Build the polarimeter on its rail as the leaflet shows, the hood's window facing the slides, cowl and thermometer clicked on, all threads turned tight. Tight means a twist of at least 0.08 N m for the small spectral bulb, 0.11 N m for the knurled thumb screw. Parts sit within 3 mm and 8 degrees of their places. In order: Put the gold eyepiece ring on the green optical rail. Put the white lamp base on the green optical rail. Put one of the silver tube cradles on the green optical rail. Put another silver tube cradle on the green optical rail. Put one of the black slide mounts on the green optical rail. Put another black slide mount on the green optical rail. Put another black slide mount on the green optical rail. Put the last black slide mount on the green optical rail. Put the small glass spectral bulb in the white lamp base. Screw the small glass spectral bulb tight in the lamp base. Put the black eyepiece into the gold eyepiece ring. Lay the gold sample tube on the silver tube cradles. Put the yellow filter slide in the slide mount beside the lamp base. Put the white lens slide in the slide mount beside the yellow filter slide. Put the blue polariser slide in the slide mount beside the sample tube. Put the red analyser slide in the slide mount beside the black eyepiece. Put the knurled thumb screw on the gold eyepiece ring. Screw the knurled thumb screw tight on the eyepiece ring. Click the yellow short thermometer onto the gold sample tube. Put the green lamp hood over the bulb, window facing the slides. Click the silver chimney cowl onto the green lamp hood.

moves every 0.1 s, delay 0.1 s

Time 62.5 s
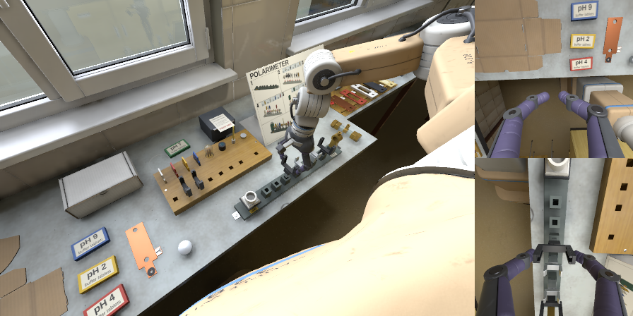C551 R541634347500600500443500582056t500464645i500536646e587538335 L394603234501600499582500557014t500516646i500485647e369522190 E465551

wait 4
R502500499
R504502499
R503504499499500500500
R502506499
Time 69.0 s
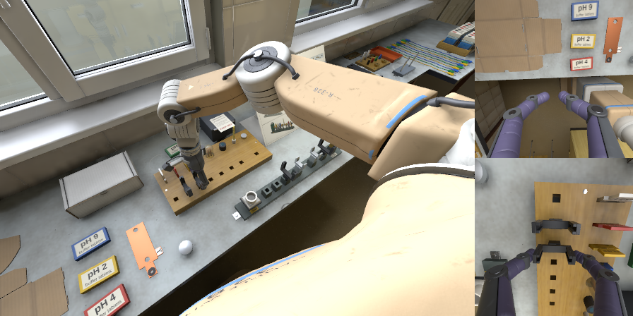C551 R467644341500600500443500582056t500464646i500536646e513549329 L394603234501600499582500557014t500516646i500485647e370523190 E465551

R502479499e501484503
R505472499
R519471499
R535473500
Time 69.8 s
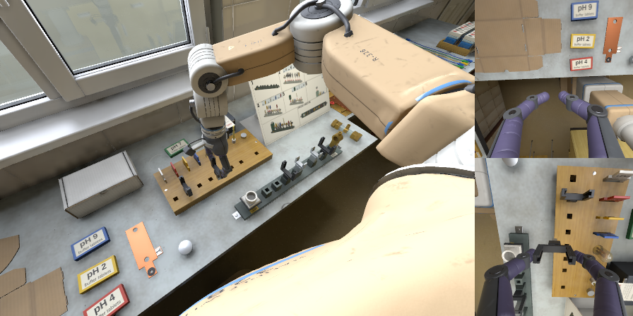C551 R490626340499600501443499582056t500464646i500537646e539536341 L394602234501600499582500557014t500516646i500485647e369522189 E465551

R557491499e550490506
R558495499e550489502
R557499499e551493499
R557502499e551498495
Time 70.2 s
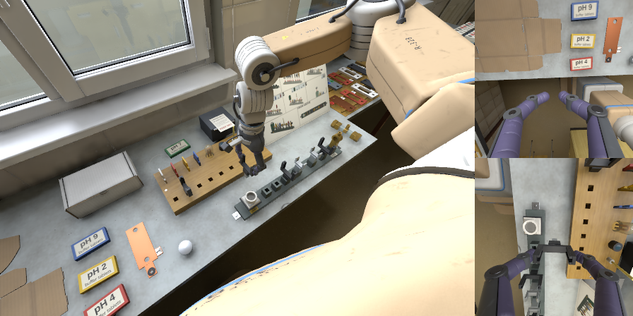C551 R513625340499600501443499582056t500464646i500537646e562532342 L394603234501600499582500557014t500516646i500485647e369523190 E465551

R552504499
R546507499
R532511499
R517515499
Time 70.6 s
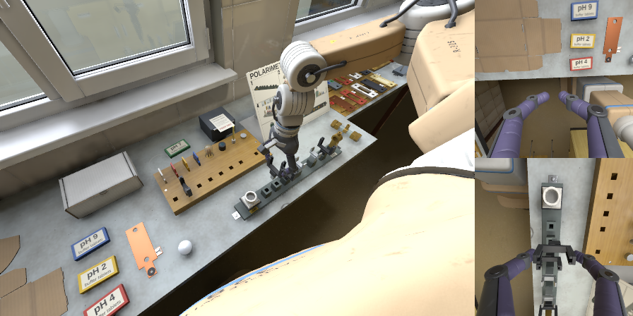C551 R532629340499600500443500582056t500464646i500537646e579535339 L394603234501600499582500557014t500516646i500485647e369523190 E465551

R505514499
R501511499
R500505499
hold
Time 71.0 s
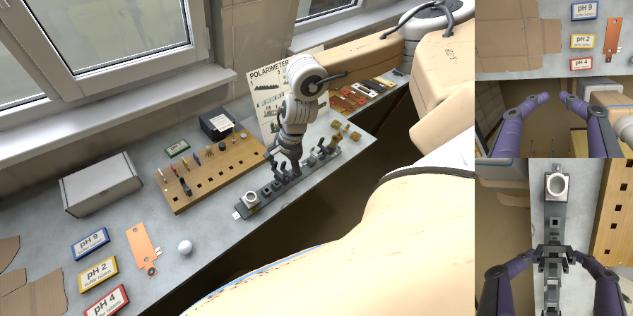C551 R533634340500600500443500582056t500464646i500537646e579537339 L394603234501600499582500557014t500516646i500485647e369522190 E465551

hold
hold
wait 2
R499499499
R498499499
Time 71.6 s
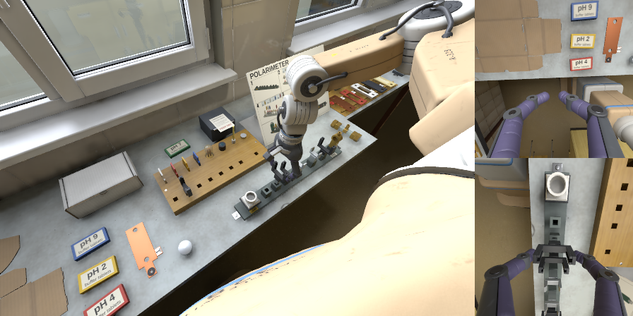C551 R533634340500600500443500582056t500464646i500537646e579537339 L394603234501600499582500557014t500516646i500485647e369522190 E465551

hold
hold
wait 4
R502500500
R504502500499500500500
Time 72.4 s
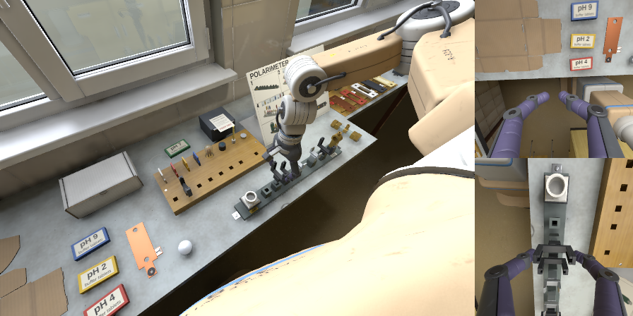C551 R532634340500600500443500582056t500464646i500537646e579537339 L394603234501600499582500557014t500516646i500485647e369522190 E465551

R503504500
R501506499
R500509499
R500511499
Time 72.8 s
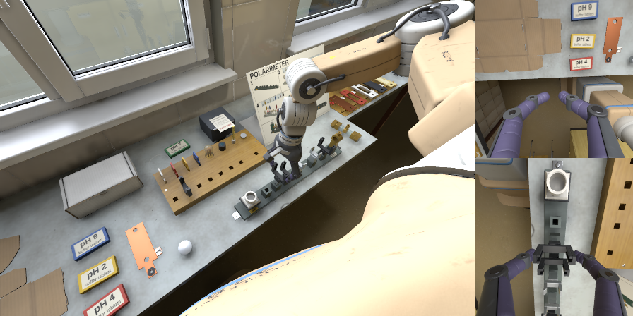C551 R533637340500600499443501582056t500464646i500537646e579539339 L394603234501600499582500557014t500516646i500485647e369523190 E465551

R501512499
R501512499
R501507499
hold
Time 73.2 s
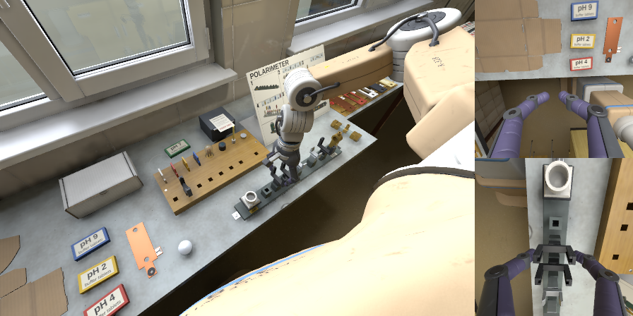C551 R533642340500600499443501582056t500465646i500537646e578542339 L394603234501600499582500557014t500516646i500485647e369522190 E465551

hold
Rt500512498i500482497
R501498499t500499500i500499500
Rt500498500i500502500
R500498499t500496500i500504500
R500494499t500491500i500509500
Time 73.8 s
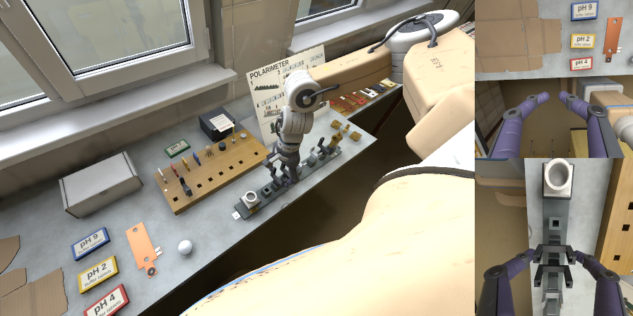C551 R533642340500600499443501582062t500462646i500540647e578542339 L394603234501600499582500557014t500516646i500485647e369522190 E465551

R500488499t500491500
R497478499t500494500i500505500
R491471498t500498500i500501500
R476473497
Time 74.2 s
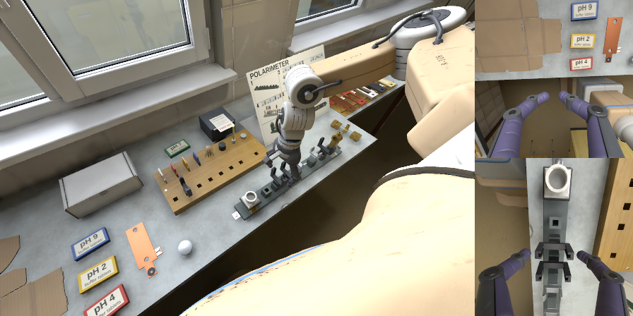C551 R531634340500600499443500582077t500453646i500546647e578538339 L394603234501600499582500557014t500516646i500485647e369522190 E465551

R460480495500500499500
R450487495
R446491494
R446494494
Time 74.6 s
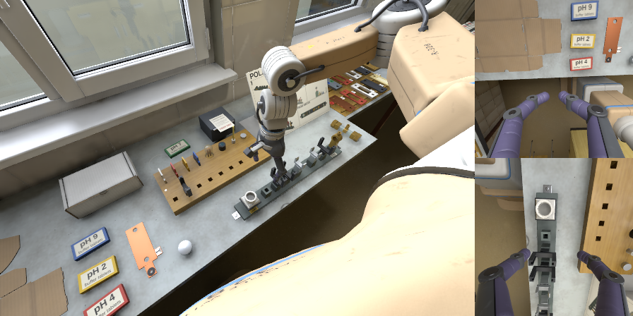C551 R515628339501600499443501582077t500453646i500546647e559535343 L394603234501600499582500557014t500516646i500485647e369522190 E465551

R447497494e446499498
R448500494e448500495
R446503494e446504490
R448506494501500501500e448505486
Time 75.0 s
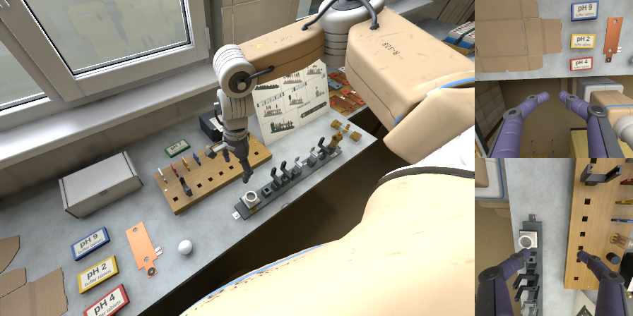C551 R489628337501600499443501582077t500453646i500546647e537535340 L394603234501600499582500557014t500516646i500485647e369522190 E465551

R448509494
R449510495
R450513495
R454515496
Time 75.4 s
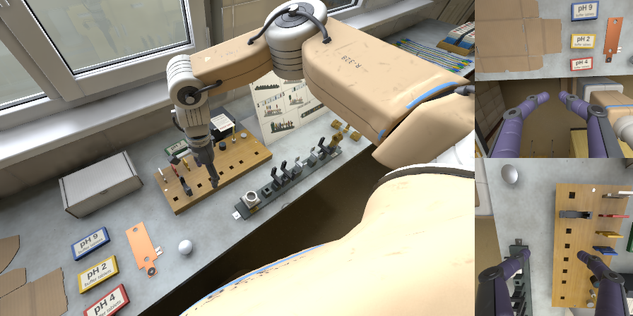C551 R467633335501600499443501582077t500453646i500546647e515540331 L394603234501600499582500557014t500516646i500485647e370522190 E465551

R463516497
R478518498
R493519499
R501516501
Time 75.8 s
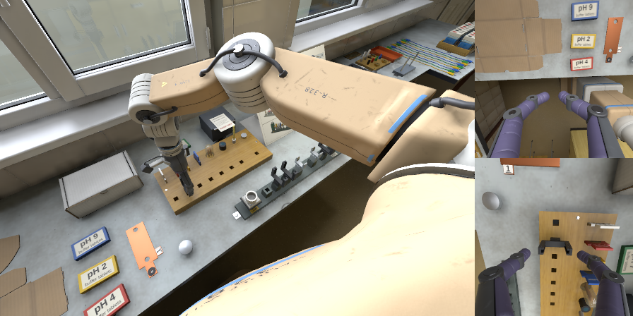C551 R456641334501600499443501582077t500453646i500546647e504547321 L394603234501600499582500557014t500516646i500485647e370522190 E465551

R502511501
hold
R502500499
hold
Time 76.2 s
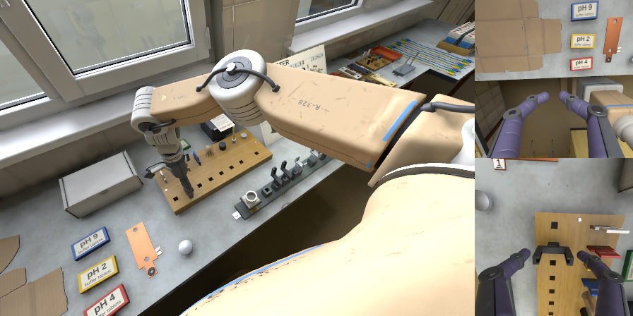C551 R456644334500600500443500582077t500453646i500546647e503549319 L394603234501600499582500557014t500516646i500485647e370522190 E465551

hold
hold
hold
R503499499
R505499499
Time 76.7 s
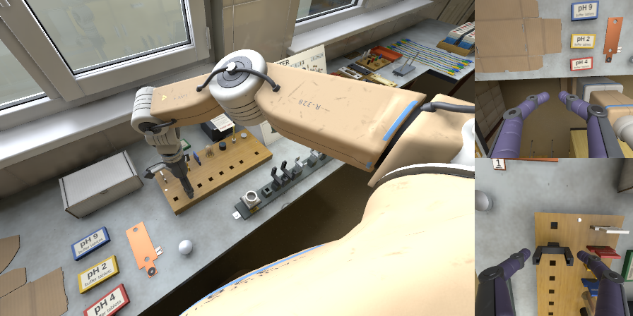C551 R456644334500600500443500582077t500453646i500546647e503549320 L394603234501600499582500557014t500516646i500485647e370522190 E465551

hold
hold
hold
R503500500t500502500i500498500
R504501501t500505500i500495500
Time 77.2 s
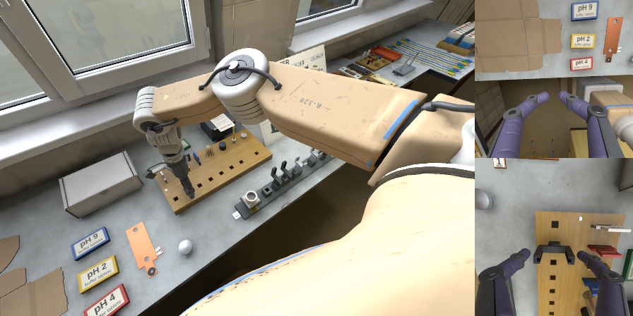C551 R457644334500600500443500582076t500453646i500546647e504549321 L394603234501600499582500557014t500516646i500485647e370522190 E465551

hold
Rt500505500i500495500
R502499499t500505500i500495500
Rt500505500i500495500
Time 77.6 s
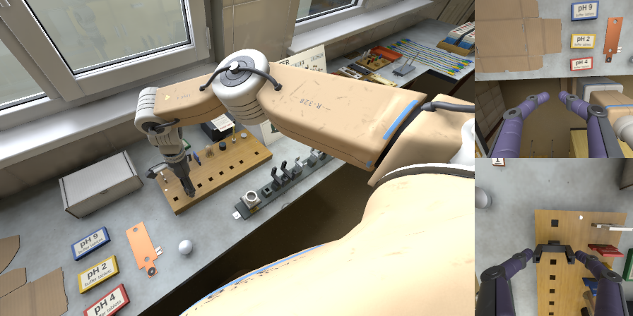C551 R457645334500600500443500582064t500460646i500540647e504550321 L394603234501600499582500557014t500516646i500485647e370522190 E465551

Rt500505500i500495500
Rt500501500i500495500
Rt500504499i500493499
R502498499t500513498i500480496
R502493499t500522495i500469491
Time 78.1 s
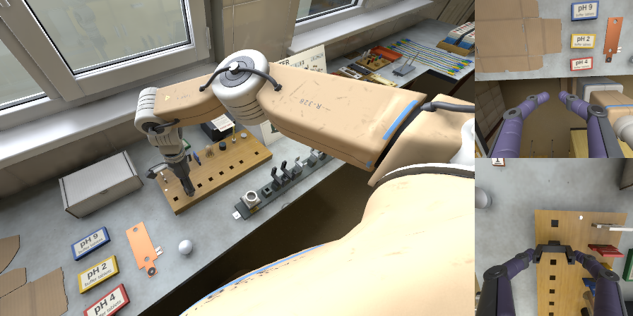C551 R457645334500600500443500582058t500463646i500537647e504550321 L394603234501600499582500557014t500516646i500485647e370522190 E465551

R502486499t500523494i500467490
R503477499t500525494i500466490
R506469500
R518464499e519472518
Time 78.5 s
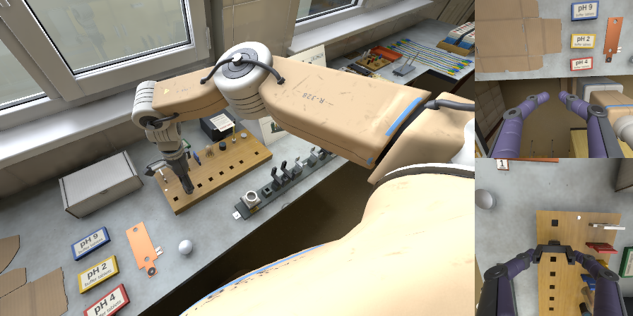C551 R457638334500600500443500582056t500464646i500536646e506544324 L394603234501600499582500557014t500516646i500485647e370522190 E465551

R533465499
R546471499
R554478499
R558483500e550487522
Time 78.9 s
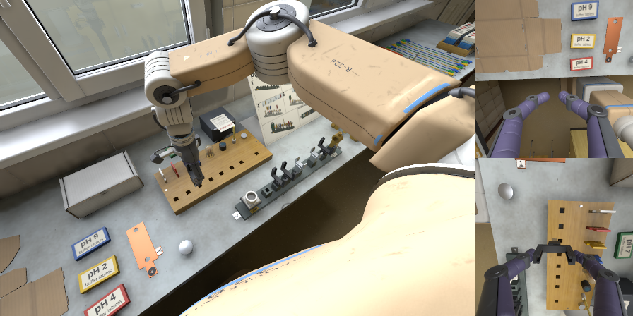C551 R471626334500600501443499582056t500464646i500536646e524534336 L394603234501600499582500557014t500516646i500485647e370522190 E465551

R559487499e551482517
R560491498e550486512
R560495498e554493510
R560500499e553501506
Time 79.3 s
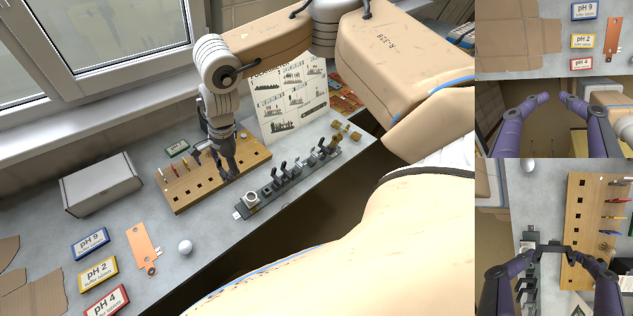C551 R495621334499600501443499582056t500464646i500536646e547529342 L394603234501600499582500557014t500516646i500485647e369522190 E465551

R560504499e553503502
R554510499e549507499
R546515499e541510497
R529520499
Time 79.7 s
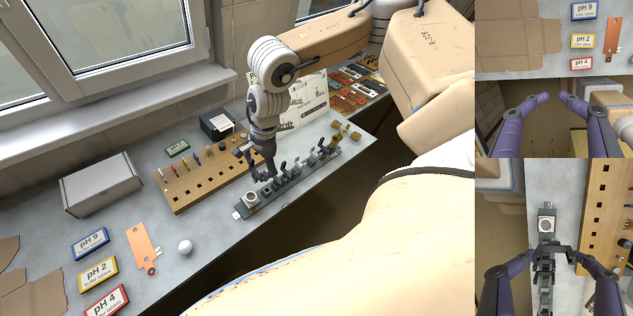C551 R520625334499600500443500582056t500464646i500536646e568532341 L394603234501600499582500557014t500516646i500485647e369522190 E465551

R514522499
R504519499
R501512500
R500505499
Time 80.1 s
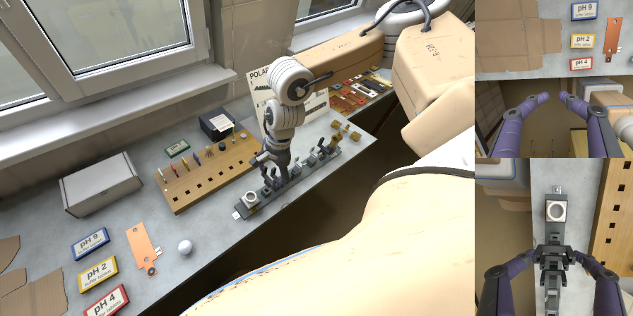C551 R524633334500600500443501582056t500464646i500536646e569537341 L394603234501600499582500557014t500516646i500485647e369523190 E465551

hold
hold
hold
hold
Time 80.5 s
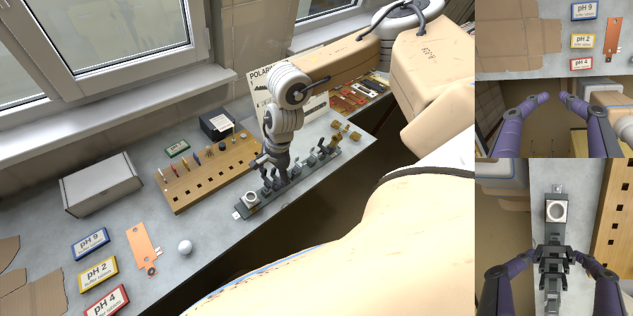C551 R524634334500600500443500582056t500464646i500536646e569537341 L394603234501600499582500557014t500516646i500485647e369523190 E465551

hold
R500499499
R499499499
hold
hold
R500498499
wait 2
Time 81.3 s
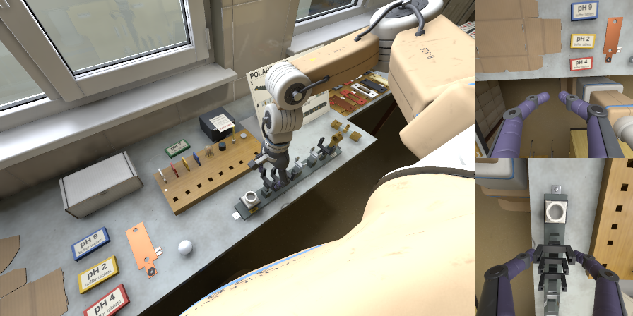C551 R523634334500600500443500582056t500464646i500536646e569537342 L394603234501600499582500557014t500516646i500485647e369523190 E465551

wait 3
R502500500
R503502501
R503505501
R502506500
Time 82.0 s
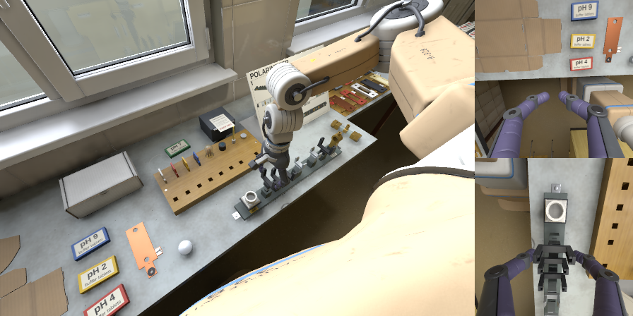C551 R524635334500600500443500582056t500464646i500536646e569538341 L394603234501600499582500557014t500516646i500485647e369523190 E465551

R501509499
R501511499
R501513499
R501512499
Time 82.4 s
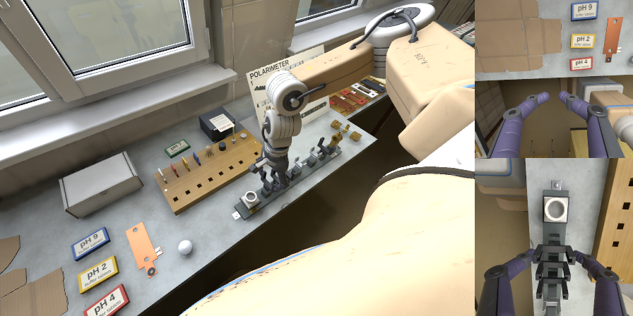C551 R524640334500600500443501582056t500464646i500536646e568541342 L394603234501600499582500557014t500516646i500485647e369523190 E465551

R500507499
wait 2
Rt500518496i500473494
R500499499t500506499i500491499
Rt500499500i500501500
R500498499t500497500i500503500
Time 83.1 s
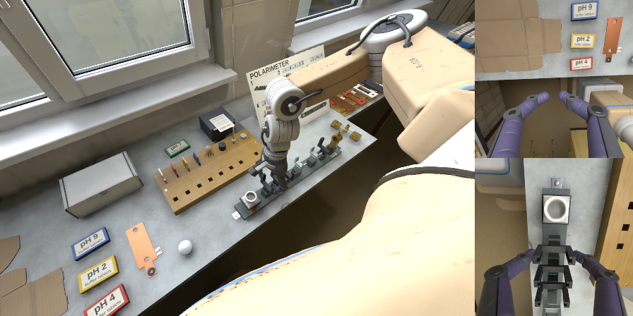C551 R524642334500600500443500582058t500463646i500538647e568542342 L394603234501600499582500557014t500516646i500485647e369523190 E465551

R501495499t500495500i500504500
R501491499t500493500i500507500
R501485499i500505500
R501480499t500497500
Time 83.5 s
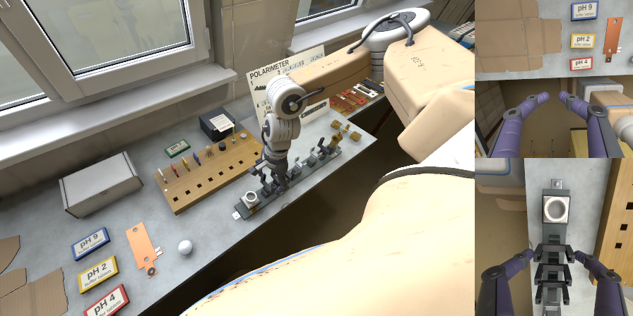C551 R524640334500600500443500582069t500457646i500543647e569541341 L394603234501600499582500557014t500516646i500485647e369523190 E465551

R500482500
R500488499
R501494499
R501497499
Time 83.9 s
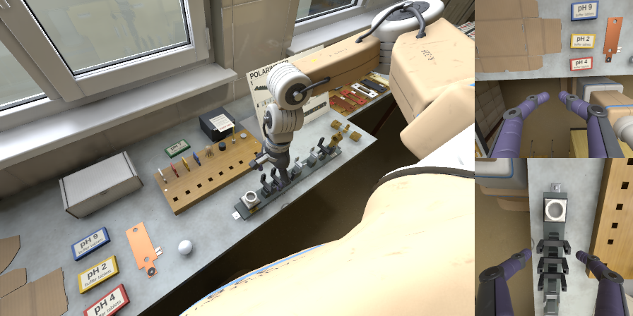C551 R524634334500600500443500582072t500455646i500544646e570538341 L394603234501600499582500557014t500516646i500485647e369523190 E465551

hold
hold
R497495500500499500500t500512500i500488500
R493491502500498501500
R482488507500497501500t500507500i500493500
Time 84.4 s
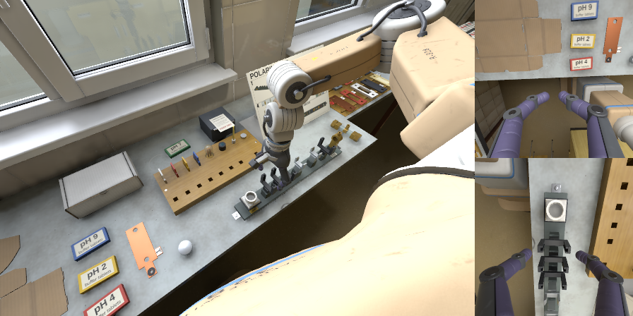C551 R522632335500600500442500581056t500464646i500536647e569537341 L394603234501600499582500557014t500516646i500485647e369523190 E465551

R471487511500496500500t500506499i500491499
R459488516500495499500t500503500i500497500
R452490518500493500500t500508499i500488498
R448496520500493500500t500500501i500499500
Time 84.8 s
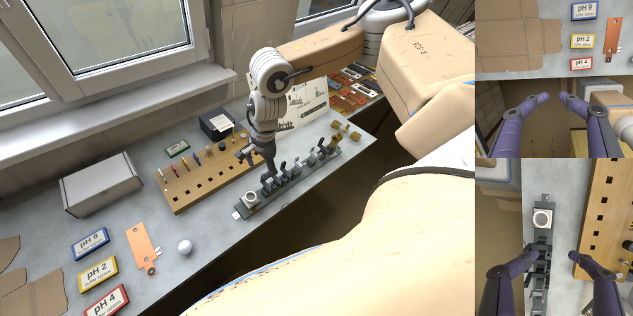C551 R509628340500600499437501578045t500469646i500530646e555534343 L394603234501600499582500557014t500516646i500485647e369522190 E465551

R449502520501493500500i500502501
R458508516501494501500i500505501
R467512513501495501500t500499500
R482513507501497501500e476507494
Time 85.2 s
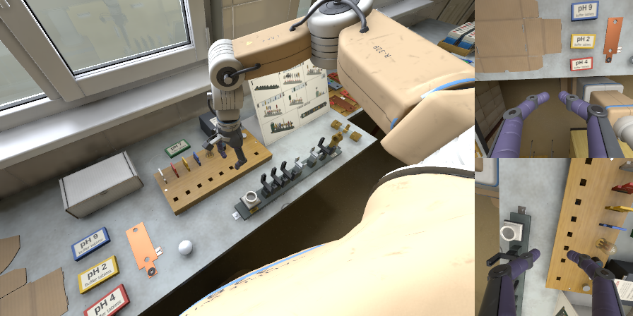C551 R489631348500600499429501571045t500469646i500531647e536537340 L394603234501600499582500557014t500516646i500485647e370522190 E465551

R494512503
R500507501
hold
hold
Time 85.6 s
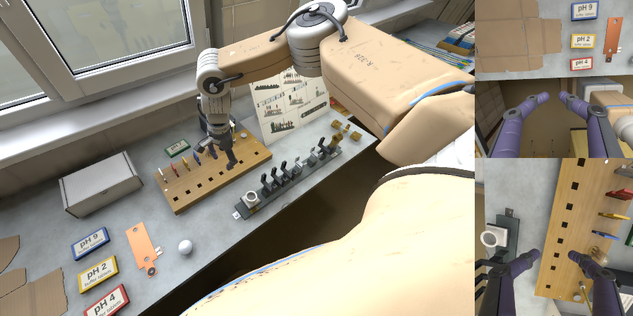C551 R486634350500600500428500570046t500469646i500531647e533538339 L394603234501600499582500557014t500516646i500485647e369522190 E465551

hold
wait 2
R503499499
hold
hold
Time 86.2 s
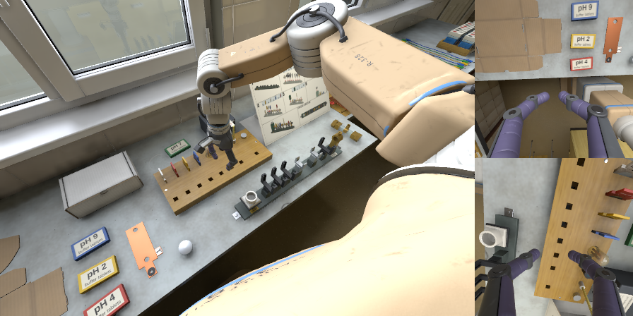C551 R487634349500600500429500570046t500469646i500531647e534538340 L394603234501600499582500557014t500516646i500485647e369522190 E465551

hold
B500496503
B500486511
B501472523
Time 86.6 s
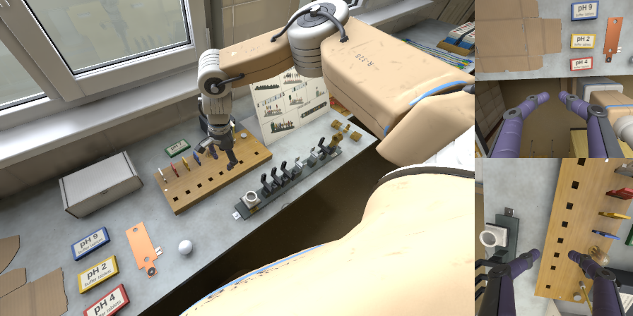C551 R487634350500600500428500570046t500469646i500531647e535538340 L394603234501600499582499557014t500516646i500485647e371522191 E465551

B501458533
B502448541
B502443546
B503440548
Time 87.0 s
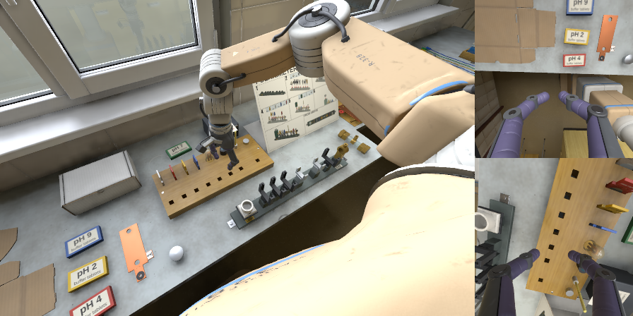C551 R487634350500600500429500570046t500469646i500531647e535538343 L395602235501600499582500557014t500516646i500485647e373522190 E465551

B502444545
B502451539
B501464529
B500477518
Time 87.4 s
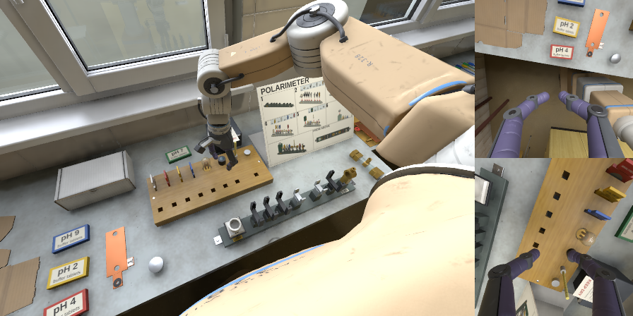C551 R486634349500600500428500570046t500469646i500531647e532538339 L394602234501600499582500557014t500516646i500485647e368522189 E465551

hold
hold
hold
hold
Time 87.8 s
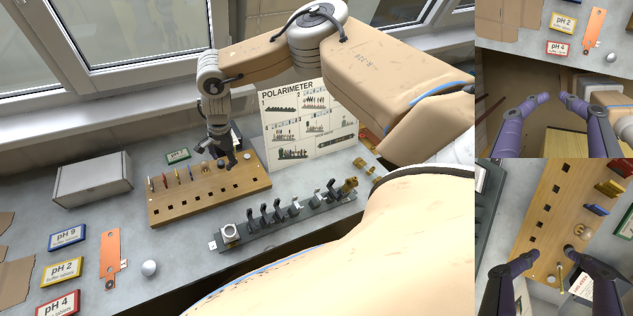C551 R486634349500600500428500570046t500469646i500531647e533538340 L394603234501600499582500557014t500516646i500485647e369522190 E465551

hold
hold
hold
hold
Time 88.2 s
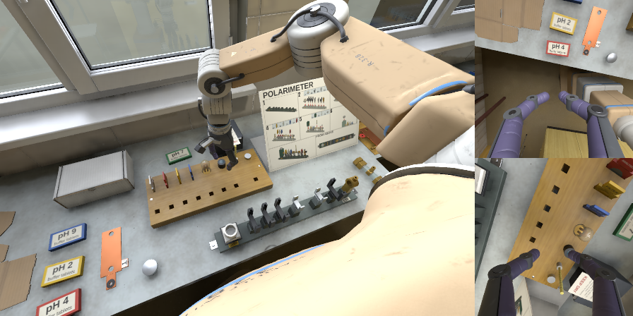C551 R487634349500600500429500570046t500469646i500531647e533538339 L394603234501600499582500557014t500516646i500485647e369522189 E465551

hold
hold
hold
R501495499
R499491500
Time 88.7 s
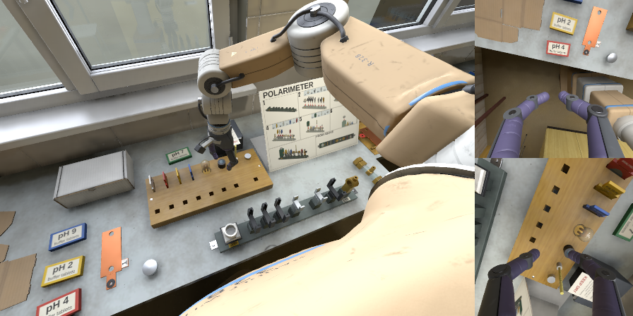C551 R487634349500600500428500570046t500469646i500531647e534538340 L394603234501600499582500557014t500516646i500485647e369522190 E465551

R491493504500498500500
R481498508500497500500
R470505511500496500500
R465511513500495500500
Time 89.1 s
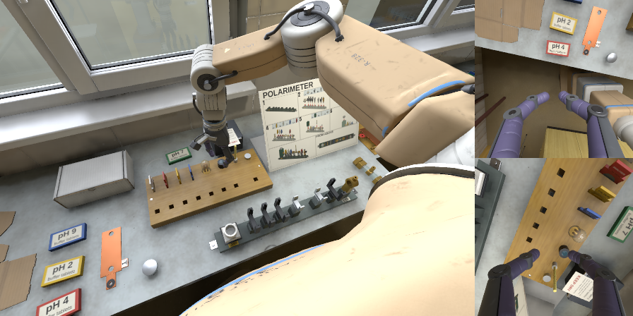C551 R481633352500600499427501568046t500469646i500531647e524539336 L394603234501600499582500557014t500516646i500485647e369522190 E465551

R472520510501496500500
R482526506501497501500
R493525502
R500520500
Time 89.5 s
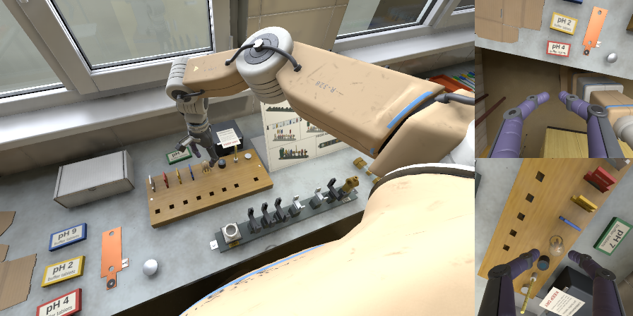C551 R470642356500600499423501564046t500469646i500531647e511549327 L394603234501600499582500557014t500516646i500485647e370522190 E465551

R503514499
R503510499501500500500
hold
hold
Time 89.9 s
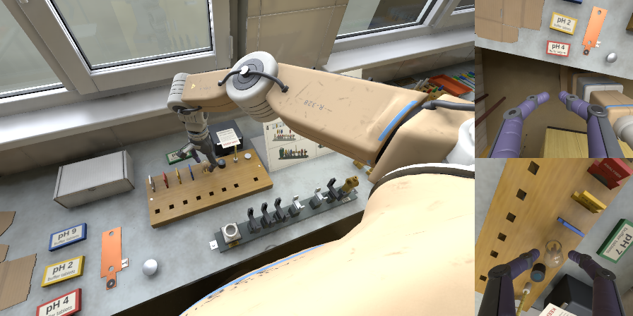C551 R470648356500600500423500564046t500469646i500531647e509553324 L394603234501600499582500557014t500516646i500485647e370522190 E465551

R502498499
hold
hold
hold
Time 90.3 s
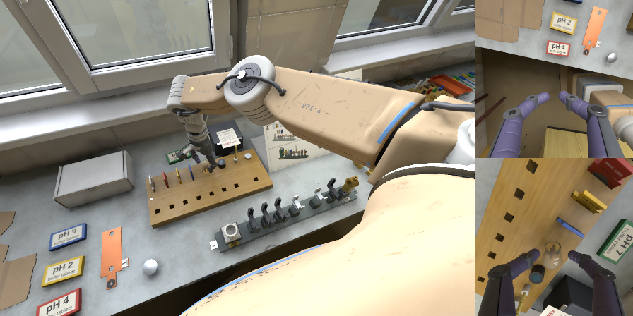C551 R470648356500600500423500564046t500469646i500531647e508553324 L394603234501600499582500557014t500516646i500485647e370522190 E465551

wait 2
R504498498
hold
R504499498
hold
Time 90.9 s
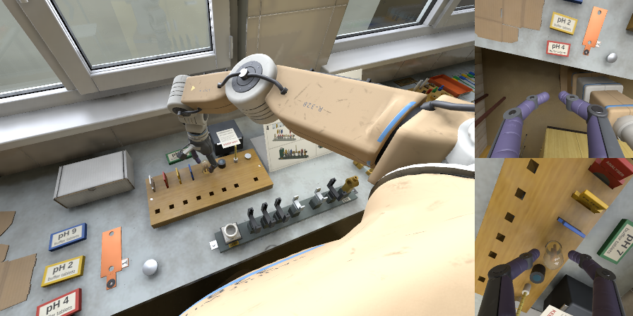C551 R470648356500600500423500564046t500469646i500531647e509553325 L394603234501600499582500557014t500516646i500485647e370522190 E465551

hold
R504500499t500505500i500495500
R505501500
Rt500505500i500495500
